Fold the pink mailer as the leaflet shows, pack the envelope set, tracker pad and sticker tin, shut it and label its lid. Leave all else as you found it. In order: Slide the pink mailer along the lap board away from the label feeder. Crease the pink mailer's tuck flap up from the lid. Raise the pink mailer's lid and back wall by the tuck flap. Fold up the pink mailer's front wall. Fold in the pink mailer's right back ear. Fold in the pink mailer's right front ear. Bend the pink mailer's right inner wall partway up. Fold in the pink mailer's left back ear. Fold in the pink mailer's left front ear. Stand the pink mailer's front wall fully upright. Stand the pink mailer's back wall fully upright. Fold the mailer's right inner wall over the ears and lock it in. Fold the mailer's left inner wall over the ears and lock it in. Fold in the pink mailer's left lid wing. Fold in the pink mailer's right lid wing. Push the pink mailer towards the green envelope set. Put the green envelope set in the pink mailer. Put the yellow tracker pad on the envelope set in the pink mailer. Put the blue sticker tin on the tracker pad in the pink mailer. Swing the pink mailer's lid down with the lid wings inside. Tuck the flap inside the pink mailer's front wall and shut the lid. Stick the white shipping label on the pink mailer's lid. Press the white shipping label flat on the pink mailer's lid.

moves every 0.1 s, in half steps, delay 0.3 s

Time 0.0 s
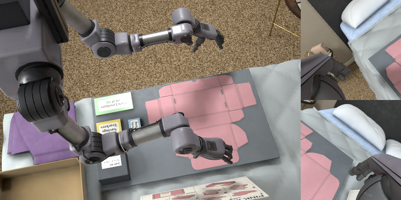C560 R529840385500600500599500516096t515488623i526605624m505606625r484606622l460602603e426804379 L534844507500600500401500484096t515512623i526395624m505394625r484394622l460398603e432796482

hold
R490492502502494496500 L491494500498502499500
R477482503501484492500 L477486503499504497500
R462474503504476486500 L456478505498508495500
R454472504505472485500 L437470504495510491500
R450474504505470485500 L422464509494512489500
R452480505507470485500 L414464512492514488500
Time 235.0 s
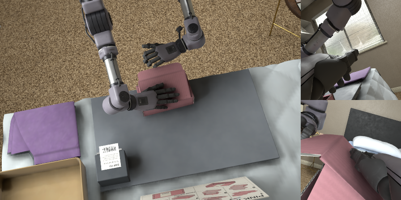C560 R476865460529587541595468501030t555604574i530644597m505654602r480644599l463592608e428789503 L472858502433574492563562546000t565405580i524419605m505416611r486422606l467431591e507803585

L509522461482498497500
Rl499502499 L510518455474498496500
Rl499503499 L510516455470500495500
R500502504496498500500l499504498 L509512459466498495500
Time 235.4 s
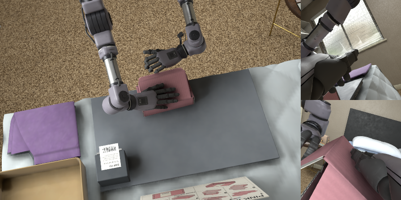C560 R476865460529587541595468500029t553604574i530644597m505654602r480644599l462592608e428789503 L473863496435575487564564542000t565405580i524419605m505416611r486422606l467432591e510805579

Rl499504498 L509510465466498493500
L508510471469498489500
R500504502 L506506476477498490500
hold
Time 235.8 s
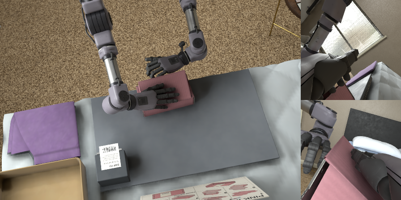C560 R476865460529587540595468501029t552604574i530644597m505654602r480644599l462594607e428789504 L475866488437572472566569529000t565405580i524419605m505416611r486422606l467432591e512805574

L501498494l500498500
hold
hold
R500508500494496499500
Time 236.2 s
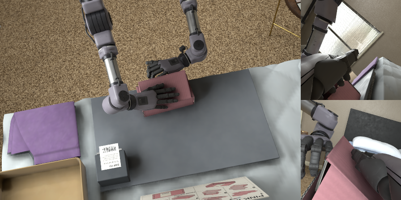C560 R476865460529587540595468501029t552605574i530644597m505654602r480644599l462594607e428789504 L476867485441571462570569521000t565405580i524419605m505416611r486422606l467432591e513805572

R504516496488492499500 L500496496
R504520494482492497500 L500496498
R502520496480496496500 L500496502
R500522500478498496500 L497496508
R500522500478500496500 L495496512
R500522498476500496500 L495494516
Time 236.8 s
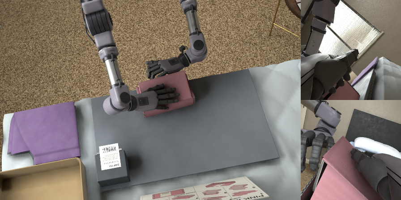C560 R476867458530589535594466506029t553604574i530644596m505654602r480644599l462594607e428787501 L476867485441571462570569521000t565405580i524419605m505416611r486422606l467432591e513805572

R500522496476500496500l500498501 L494492524
R500522496476500496500 L501490534504500500500
R500520496480500496500t499500500 L513490539510496499500l500501500
R500518498482500498500m500498502 L534486551516492495500
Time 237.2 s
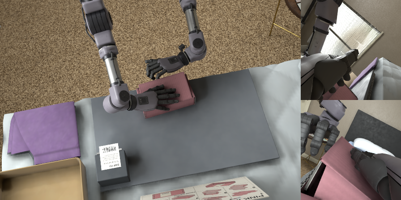C560 R477870457533592523593464511030t555604574i530645595m505654601r480644599l462594607e427790505 L475867487441571462570569521000t565405580i524419605m505416611r486422606l467431591e512805574

R500518500486500499500 L553478563523488494500
Rl500501500 L571474562521484490500
L584472551517482483500
L595472536514482481500
